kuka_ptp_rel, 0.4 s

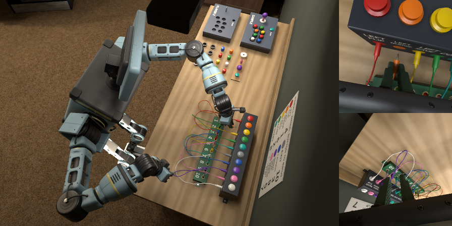R joints 146 69 -103 124 -81 69 -7, 471 -257 201, 35 30 -89, -85 49 -17, 20. L joints 129 22 -115 75 -93 60 -125, 681 154 64, 38 1 -92, -1 -100 -2, 11. Torso joints 400. Base. Camera 612 -593 1396, -18 45 -87, 93 36 -1

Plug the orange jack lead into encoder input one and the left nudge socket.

L: PTP_REL {A1 -0.79, A2 -1.09, A3 0.53, A4 -3.12, A5 0.80, A6 0.09, A7 -2.12}
L: GRIP(0.0)
